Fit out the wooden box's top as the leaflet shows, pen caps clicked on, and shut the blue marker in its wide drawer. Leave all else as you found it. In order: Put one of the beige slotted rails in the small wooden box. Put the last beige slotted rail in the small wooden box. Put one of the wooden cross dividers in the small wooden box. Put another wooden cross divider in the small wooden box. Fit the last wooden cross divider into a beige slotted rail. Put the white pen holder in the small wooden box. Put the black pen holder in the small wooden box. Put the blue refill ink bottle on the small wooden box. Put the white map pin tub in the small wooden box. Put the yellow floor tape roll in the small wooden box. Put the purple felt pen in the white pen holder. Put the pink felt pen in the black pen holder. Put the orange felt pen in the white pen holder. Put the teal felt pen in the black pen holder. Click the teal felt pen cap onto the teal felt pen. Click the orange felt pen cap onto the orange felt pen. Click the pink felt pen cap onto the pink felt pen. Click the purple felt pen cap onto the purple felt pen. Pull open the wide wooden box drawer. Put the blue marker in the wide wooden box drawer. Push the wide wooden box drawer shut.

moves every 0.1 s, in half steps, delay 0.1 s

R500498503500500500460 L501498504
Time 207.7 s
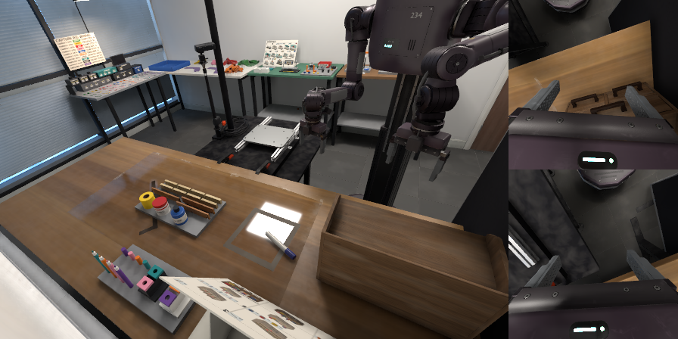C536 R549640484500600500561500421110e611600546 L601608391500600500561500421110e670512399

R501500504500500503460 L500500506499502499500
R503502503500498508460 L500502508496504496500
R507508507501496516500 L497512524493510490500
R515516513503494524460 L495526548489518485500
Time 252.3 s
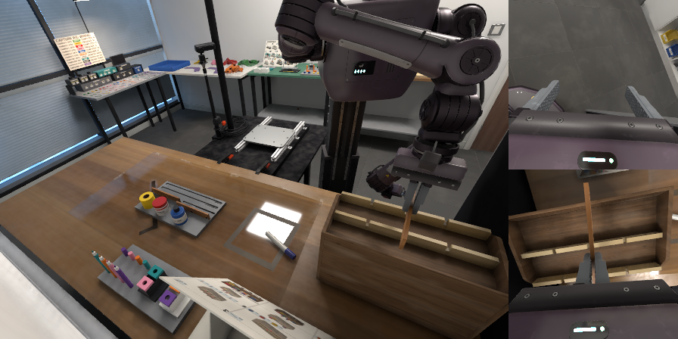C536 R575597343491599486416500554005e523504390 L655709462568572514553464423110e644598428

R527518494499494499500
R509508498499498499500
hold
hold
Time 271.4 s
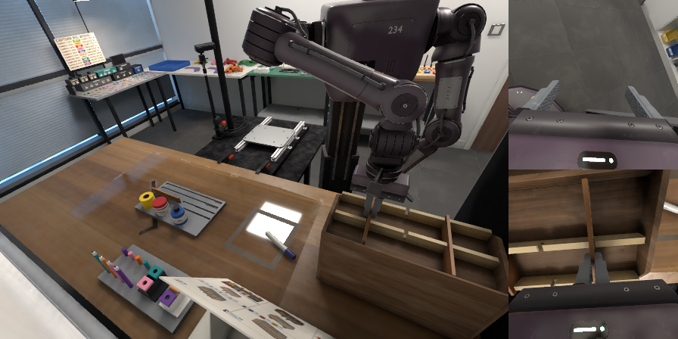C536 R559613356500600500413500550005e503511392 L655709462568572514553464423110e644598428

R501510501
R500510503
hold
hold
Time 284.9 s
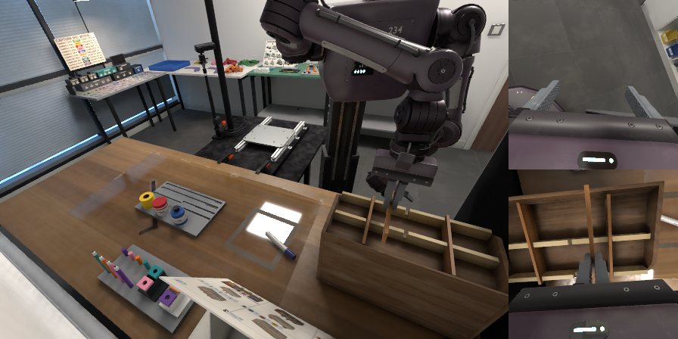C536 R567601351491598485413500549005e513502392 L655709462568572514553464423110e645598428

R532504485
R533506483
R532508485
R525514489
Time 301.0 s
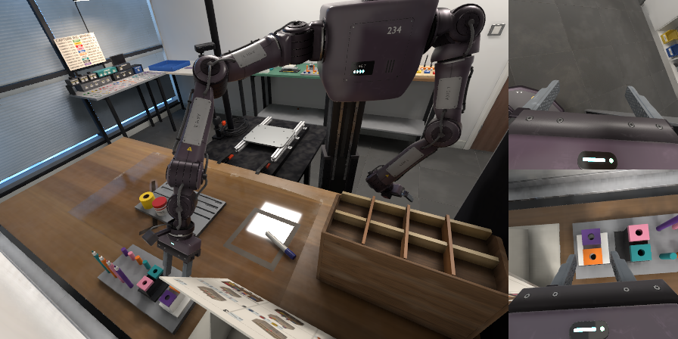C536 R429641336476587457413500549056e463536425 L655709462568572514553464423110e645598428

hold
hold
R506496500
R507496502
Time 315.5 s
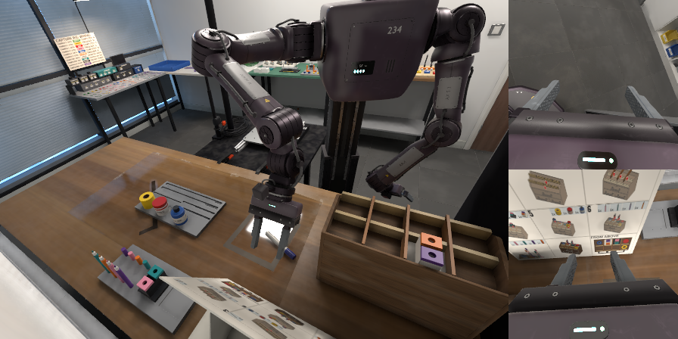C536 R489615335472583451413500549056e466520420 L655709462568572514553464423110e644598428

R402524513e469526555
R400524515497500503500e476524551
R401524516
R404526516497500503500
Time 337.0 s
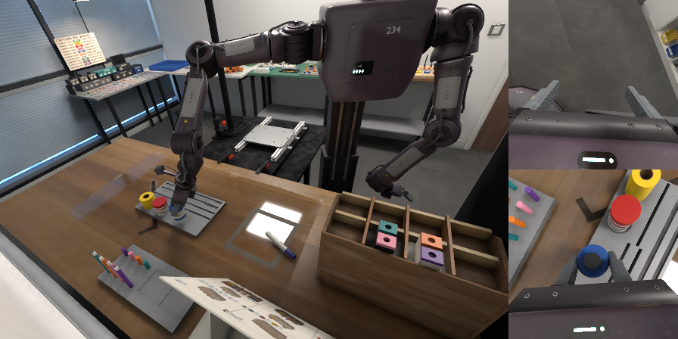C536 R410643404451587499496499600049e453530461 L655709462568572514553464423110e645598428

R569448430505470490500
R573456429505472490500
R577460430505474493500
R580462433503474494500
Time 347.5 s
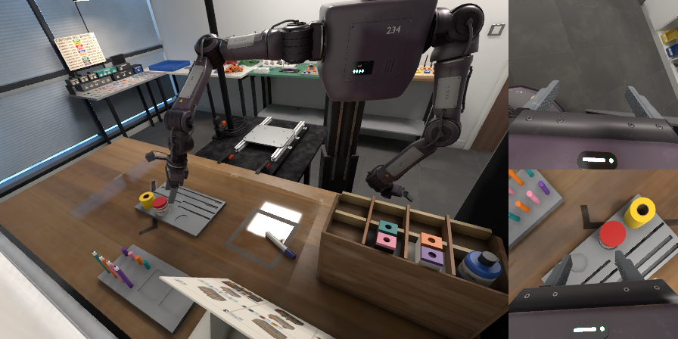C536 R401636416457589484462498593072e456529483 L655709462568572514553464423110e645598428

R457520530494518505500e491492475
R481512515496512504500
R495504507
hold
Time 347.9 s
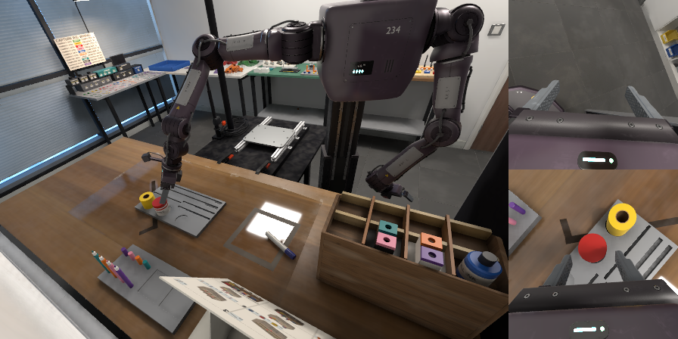C536 R393641421452587487474500597072e455529479 L655709462568572514553464423110e645598428

hold
hold
hold
R503498500
R504498499
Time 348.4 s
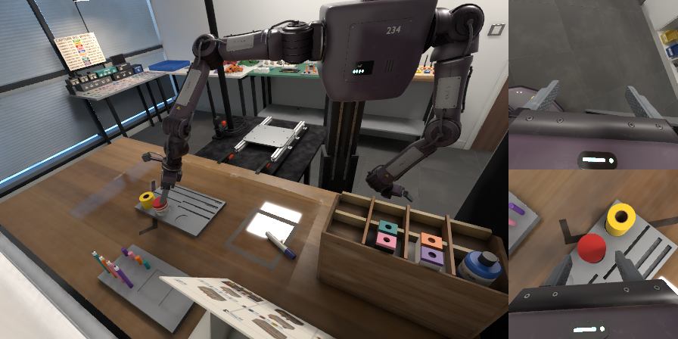C536 R393641421452587487474500597072e455529478 L655709462568572514553464423110e645598428

R507498499
hold
R504498502
hold
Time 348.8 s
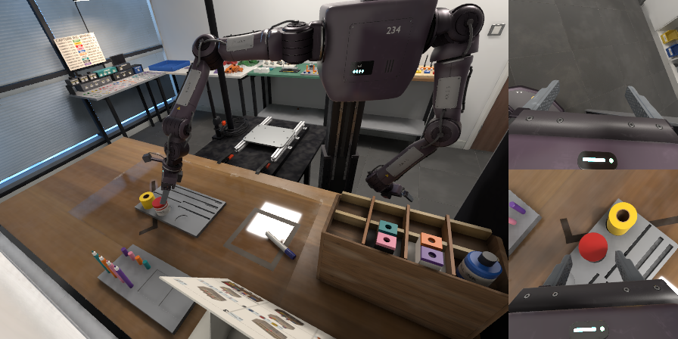C536 R393641421452587487474500597072e455529478 L655709462568572514553464423110e645598428

hold
R497502500
R490510498
R483522496
R481532493
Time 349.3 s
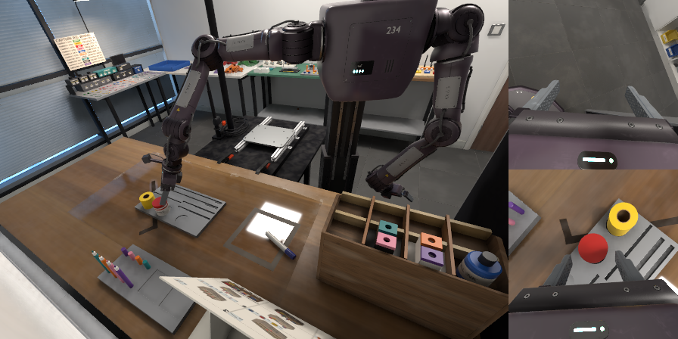C536 R393642421452587487474500597072e455529476 L655709462568572514553464423110e645598428

R483530496
R487524498
R494514500
R499506501
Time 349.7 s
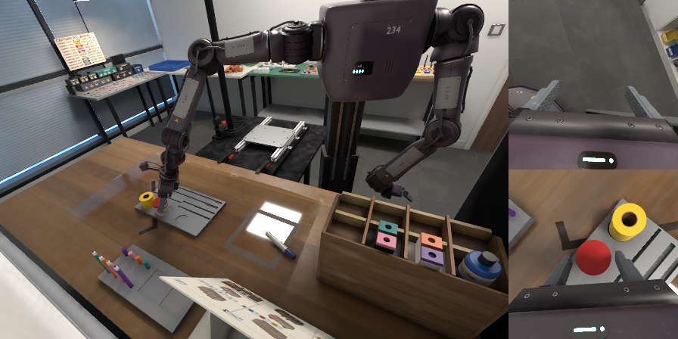C536 R388649419452587487474500597072e453531466 L655709462568572514553464423110e645598428

hold
hold
R501498501501500501460
R501498501501500501460
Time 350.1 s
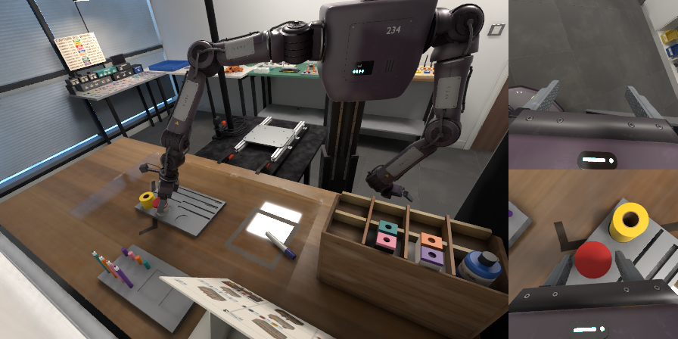C536 R387651419452587487474500597072e453531464 L655709462568572514553464423110e645598428

R504498502500500500460
R504496502500500500460
R503496500500500500460
R501496501500500500490
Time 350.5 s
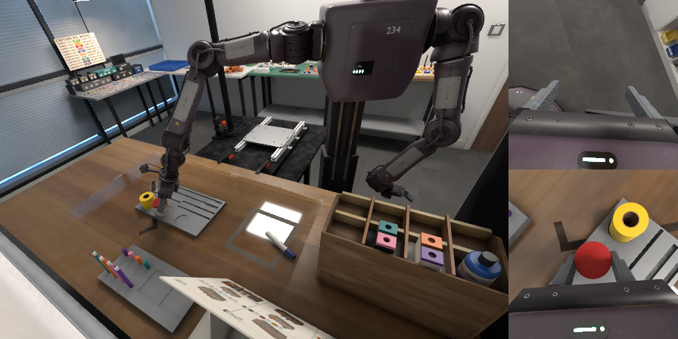C536 R387651419452587487474500597055e453531464 L655709462568572514553464423110e645598428

R501496501499500501490
R503498503499500501490
hold
R503496500
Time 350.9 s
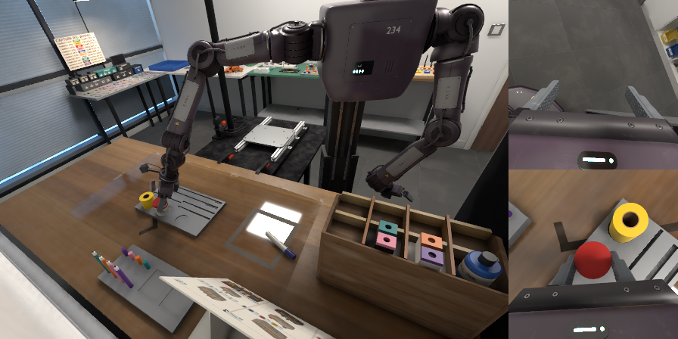C536 R387651419451586487474500597055e453531464 L655709462568572514553464423110e645598428

R503496500
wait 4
R503496503
hold
hold
R501496501
hold
R503494503
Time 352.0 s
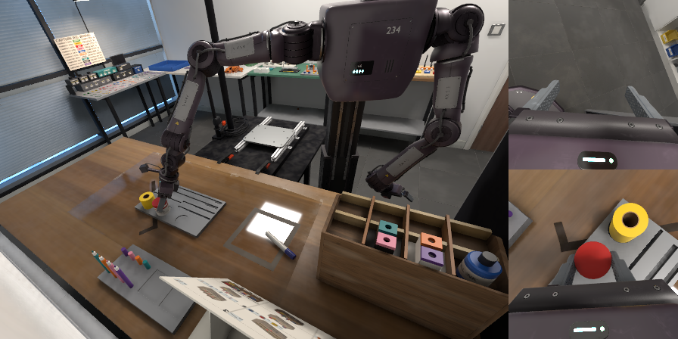C536 R387651419451586487474500597055e453531464 L655709462568572514553464423110e645598428

R503484503
R504470502
R509446498501494499500
R519428488504486496500e506482551 Le496500498
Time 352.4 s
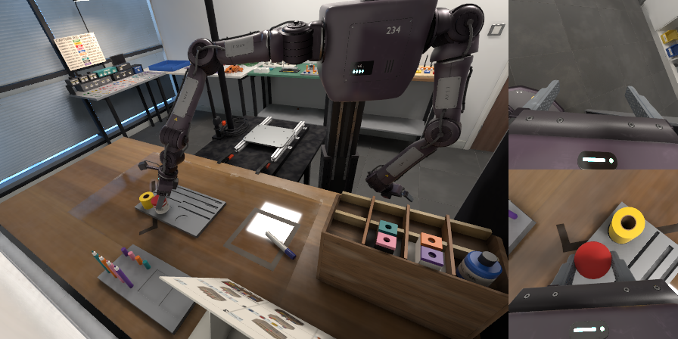C536 R388646419452587487473500596055e454530467 L655709462568572514553464423110e645598428

R544432471505480493500
R568444452506474492500
R581456440507472493500
R585466439506472495500
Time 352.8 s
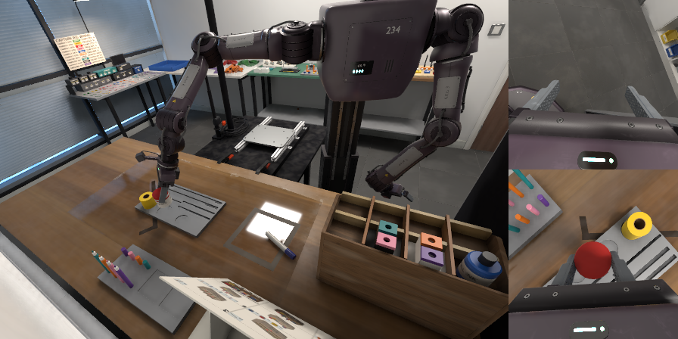C536 R398632411459589483457498590055e455527478 L655709462568572514553464423110e644598428

R588470439503472494500
R589472444503474494500
R592474447503476494500
R592474447503476494500
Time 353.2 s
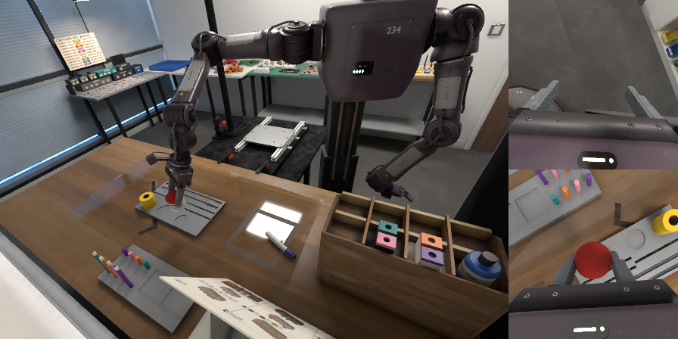C536 R417626398466591478440497580055e455526478 L655709462568572514553464423110e644598428

R592474447502476496500
R593472448502476496500
R595472450502476496500
R593472451500476497500
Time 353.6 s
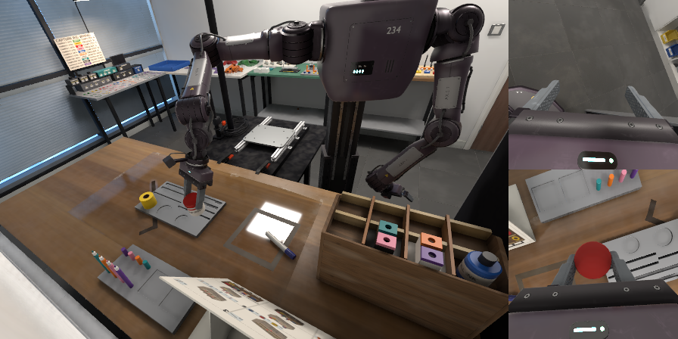C536 R438621386473593474426498567055e454527474 L655709462568572514553464423110e644598428

R594472452500476497500
R596472454499478496500
R594472455499478496500
R596470457499476499500
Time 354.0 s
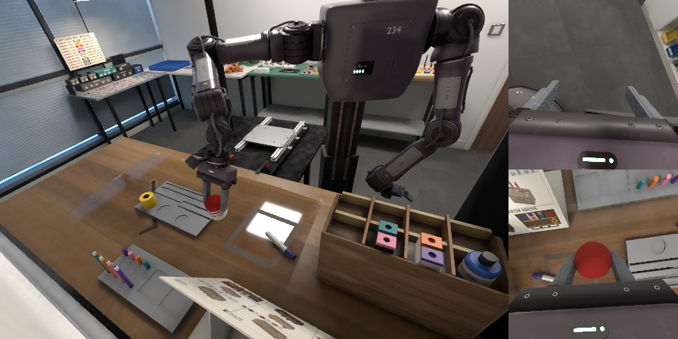C536 R458615375481593469415500553055e453528466 L655709462568572514553464423110e644598428

R597470458499476499500
R597468458499476499500e504496442
R597468461497476500500e506492438 Le501500501
R597468461496476498500
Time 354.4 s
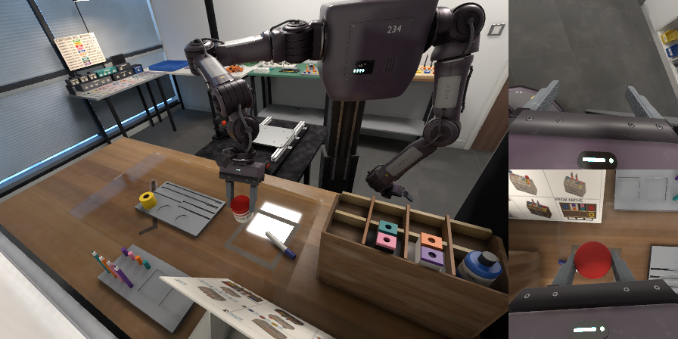C536 R479608365488593466407501536055e454528454 L655709462568572514553464423110e644598428

R598466462496476498500
R598466465496476498500e515486433
R599466467496476498500e519486434
R599466467494476500500e523492433
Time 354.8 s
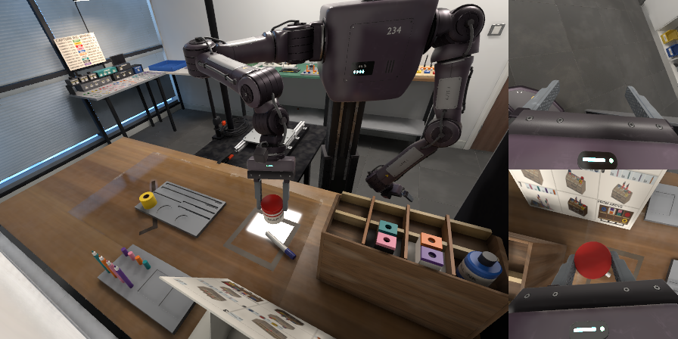C536 R500602356495592461402503518055e456526441 L655709462568572514553464423110e645599428

R602468470494474500500e528490432
R602466470493474501500
R602468473493472501500
R600474474492470500500
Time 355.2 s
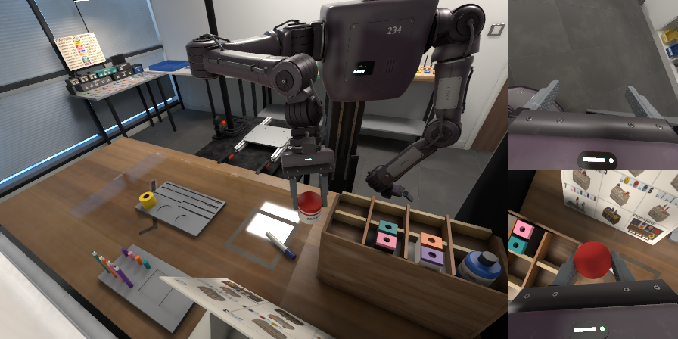C536 R523595349503590457400502498055e462524426 L655709462568572514553464423110e644598428

R589486479490470501500
R571498487490474501500
R544508492493480501500
R518514500496488501500
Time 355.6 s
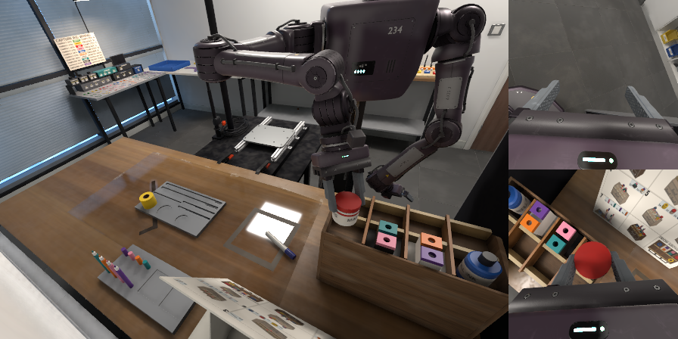C536 R540593345512587453403501477055e469524416 L655709462568572514553464423110e644598428

R506510503
hold
hold
hold
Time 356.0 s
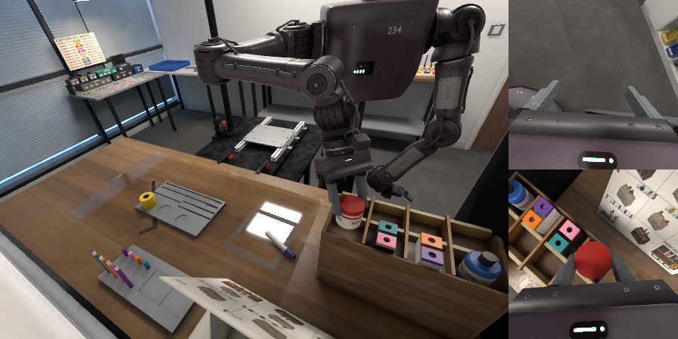C536 R541595344513587452403500474055e469525415 L655709462568572514553464423110e644598428

hold
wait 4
R503510503
R503522503499500501500
R501536504
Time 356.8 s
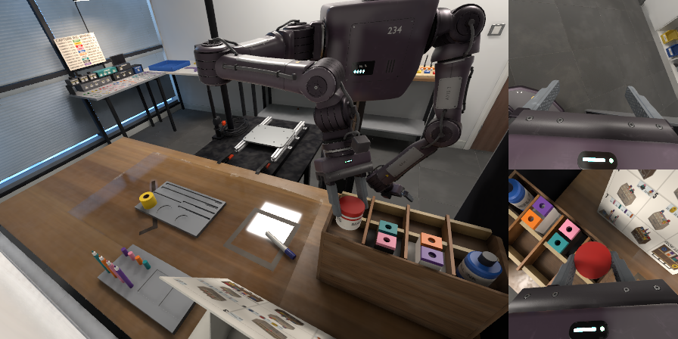C536 R542597345513587452403500474055e469525415 L655709462568572514553464423110e644598428

R501546504
R501546504
R501534501
R501522501
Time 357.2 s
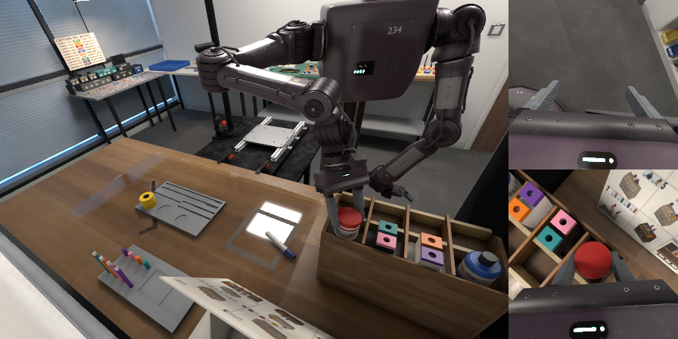C536 R542606345513587452403500474055e469530415 L655709462568572514553464423110e644598428

R503512503
R501504504
hold
hold
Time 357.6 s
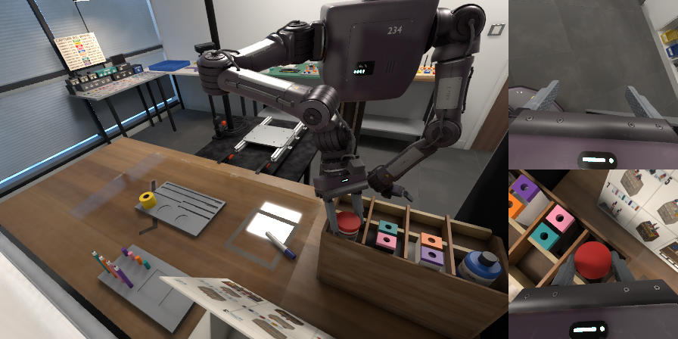C536 R541609345513587452403500474055e470531415 L655709462568572514553464423110e644598428

hold
R501498501500500500510
R503498500500500500509
hold
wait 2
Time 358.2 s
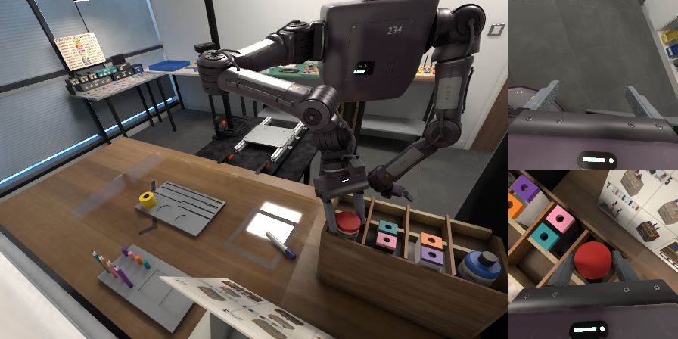C536 R542609345513587452403500474064e470531415 L655709462568572514553464423110e644598428

hold
R500492506
R498482513
R496464522
R494442535
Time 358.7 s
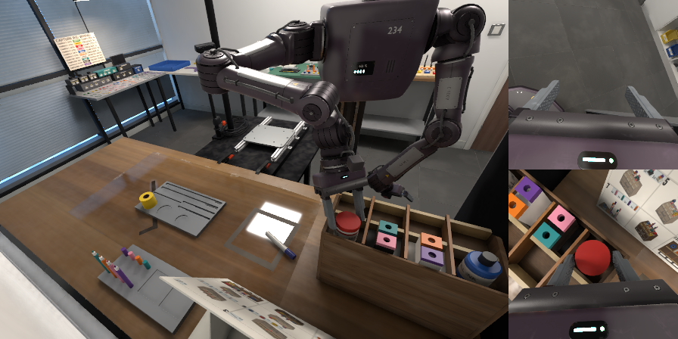C536 R541606346513587452403500474064e469531415 L655709462568572514553464423110e644598428

R475442544501508499508
R445460547509522498500
R421488544511530498500
R407514538510530499500
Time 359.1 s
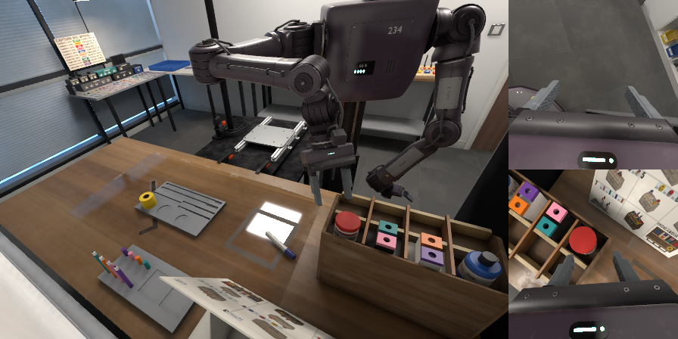C536 R535596354510588453402501481064e464526423 L655709462568572514553464423110e644598428

R402530535510528499500
R401536533507526499500
R403536533506526500500
R405536535506526500500
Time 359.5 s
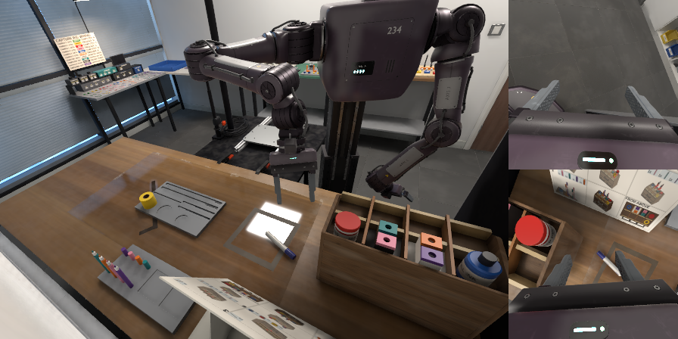C536 R510603362501591458400503506072e457528438 L655709462568572514553464423110e644598428

R406536533506524500500
R406536536504524502500
R407534538504524502500
R407532538504524502500
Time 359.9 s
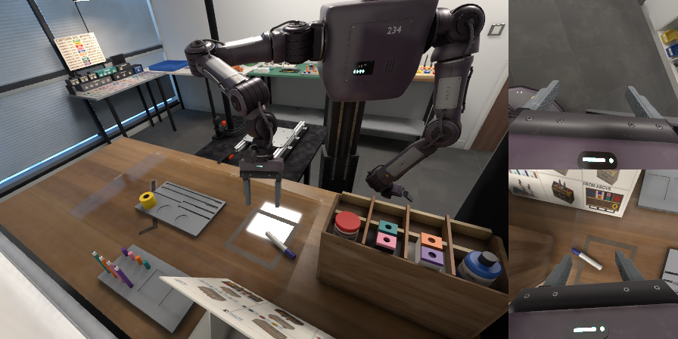C536 R489611370493592462403502525072e454529454 L655709462568572514553464423110e645598428

R406532539501524501500
R407530543501522501500
R407528543501522501500
R407528543501522501500
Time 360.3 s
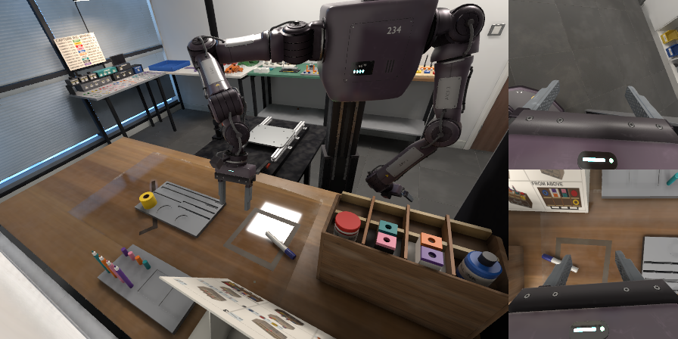C536 R467619378486593466409501541072e453528466 L655709462568572514553464423110e645598428

R407528546503524503500e505498538
R408524548501524504500e505500533
R408522548500522503500e507498532
R410522552500522503500
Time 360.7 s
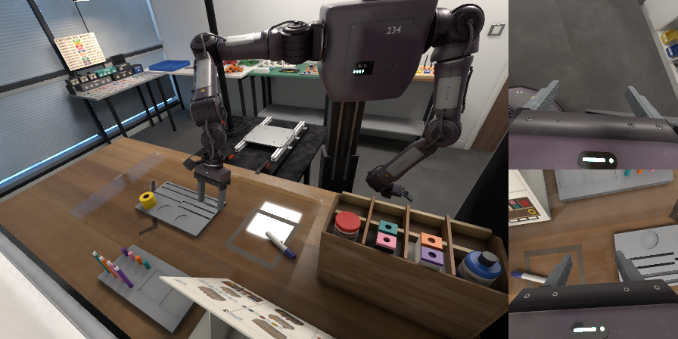C536 R446625388479593471418499557072e454527475 L655709462568572514553464423110e645598428

R411520551498524504500
R410518552498524504500
R409518555498522504500
R411516556498522504500
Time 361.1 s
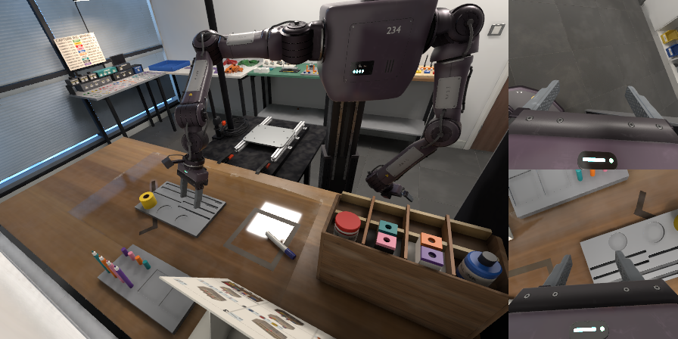C536 R425630399472592474429498571072e456526480 L655709462568572514553464423110e645598428

R411514556498524504500e501502507
R412514558498524504500e501506504
R413512559497524506500
R413512559495524507500
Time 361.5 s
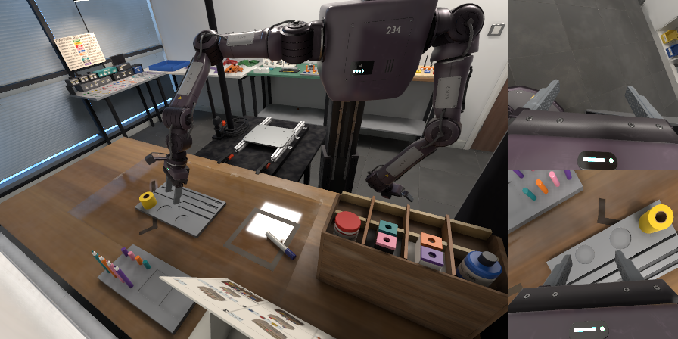C536 R405634412465591479443497582072e456526482 L655709462568572514553464423110e645598428

R412512561495524507500
R412512561495524507500
R419514557495526507500
R425518551495526507500
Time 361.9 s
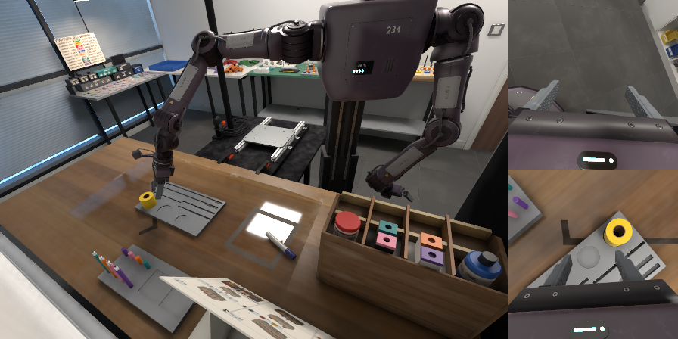C536 R385638425457589483460498592072e455526479 L655709462568572514553464423110e644598428

R441520537494520505500
R465518518496514504500
R485510508498510504500
R497502503
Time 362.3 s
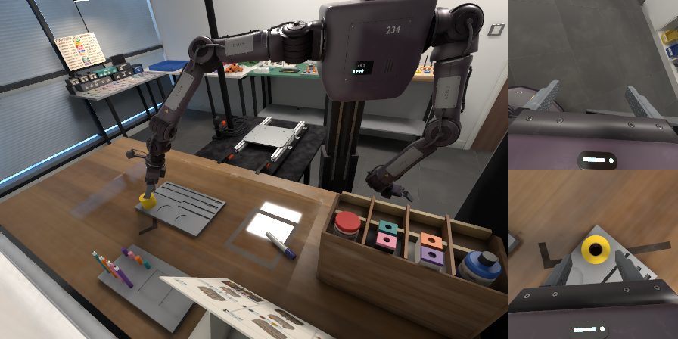C536 R373642431453587487473500596072e454529470 L655709462568572514553464423110e645598428

hold
hold
hold
hold
R500504503
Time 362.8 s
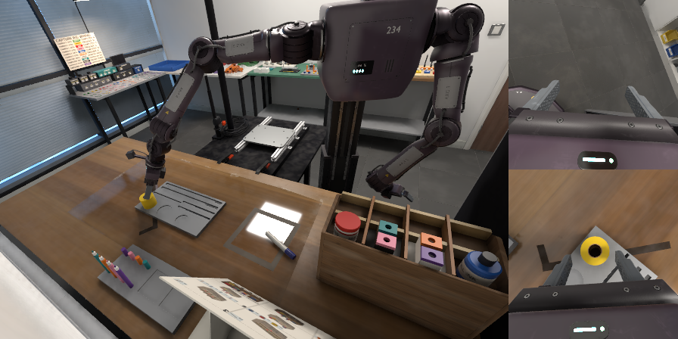C536 R373642431452587487474500597072e454530469 L655709462568572514553464423110e645598428

R496510504
R489520502
R486528499
R486526496e503534462
